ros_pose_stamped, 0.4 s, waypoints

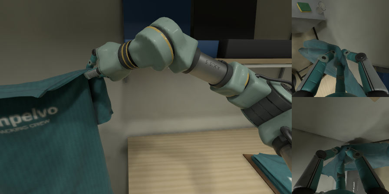R 550 90 534, 66 70 -27, -28 -10 -95, 0, tips 0 -8 147, 5 4 147, -5 6 147. L 410 456 534, 80 21 -57, 51 27 82, 0, tips 0 10 148, 4 -5 148, -5 -3 148. Base. Head -8 18. Camera 117 -11 588, 94 -13 -31, -14 -99 0
right_pose: {position: {x: 0.5499, y: 0.0898, z: 0.5338}, orientation: {x: -0.720, y: 0.340, z: -0.184, w: 0.576}}
right_gripper: {position: 0.0000}
right_thumb: {thumb_x: 0.0000, thumb_y: -0.0077, thumb_z: 0.1472}
right_index: {index_x: 0.0048, index_y: 0.0044, index_z: 0.1472}
right_middle: {middle_x: -0.0045, middle_y: 0.0059, middle_z: 0.1472}
left_pose: {position: {x: 0.4100, y: 0.4561, z: 0.5336}, orientation: {x: 0.493, y: 0.736, z: 0.349, w: 0.307}}
left_gripper: {position: 0.0000}
left_thumb: {thumb_x: 0.0000, thumb_y: 0.0104, thumb_z: 0.1478}
left_index: {index_x: 0.0041, index_y: -0.0046, index_z: 0.1478}
left_middle: {middle_x: -0.0051, middle_y: -0.0031, middle_z: 0.1479}
base: {forward: 0.0000, left: 0.0000, turn_left: 0.000}
head: {pan: -0.141, tilt: 0.314}

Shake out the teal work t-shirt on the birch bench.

right_pose: {position: {x: 0.5617, y: 0.0996, z: 0.4450}, orientation: {x: -0.740, y: 0.316, z: -0.209, w: 0.556}}
right_gripper: {position: 0.0521}
right_thumb: {thumb_x: 0.0000, thumb_y: 0.0266, thumb_z: 0.1210}
right_index: {index_x: -0.0335, index_y: -0.0193, index_z: 0.1061}
right_middle: {middle_x: 0.0319, middle_y: -0.0186, middle_z: 0.1064}
left_pose: {position: {x: 0.3982, y: 0.4559, z: 0.4445}, orientation: {x: 0.479, y: 0.780, z: 0.314, w: 0.253}}
left_gripper: {position: 0.0530}
left_thumb: {thumb_x: 0.0000, thumb_y: -0.0252, thumb_z: 0.1212}
left_index: {index_x: -0.0344, index_y: 0.0195, index_z: 0.1046}
left_middle: {middle_x: 0.0340, middle_y: 0.0196, middle_z: 0.1053}
